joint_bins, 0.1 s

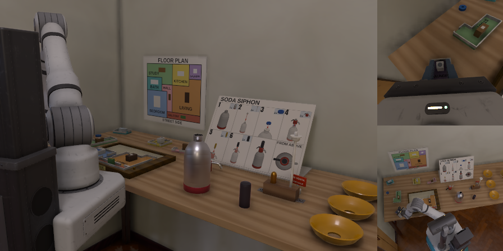R joints -46 40 125 -153 36 -10, 511 373 31, 70 32 -64, 43 -90 1, 28. Torso joints 428. Base. Camera -633 -531 422, 94 26 -21, 27 -96 2

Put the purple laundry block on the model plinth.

128 128 128 128 128 128 64 128 128 128 128
